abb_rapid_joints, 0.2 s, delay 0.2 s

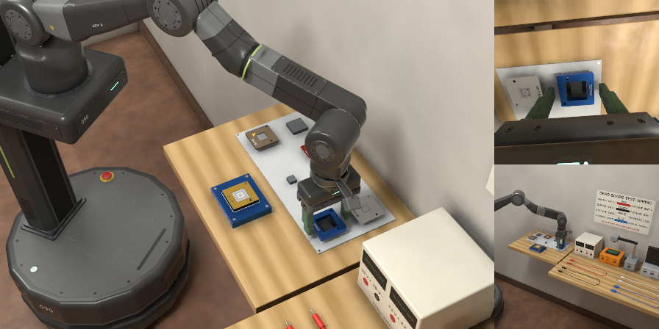R joints 6 78 28 0 75 33, 795 -143 32, 0 0 -100, -64 -77 0, 73. Torso joints 477. Camera 1037 -925 1054, -32 61 -72, 91 41 -5
MoveAbsJ [6.0,77.5,27.7,0.0,74.8,33.5], vmax, fine, tool0;
g_MoveTo 72.5;
Set_torso [477.5];

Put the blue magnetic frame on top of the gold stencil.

MoveAbsJ [6.0,77.8,27.6,0.0,74.6,33.5], vmax, fine, tool0;
g_MoveTo 48.5;
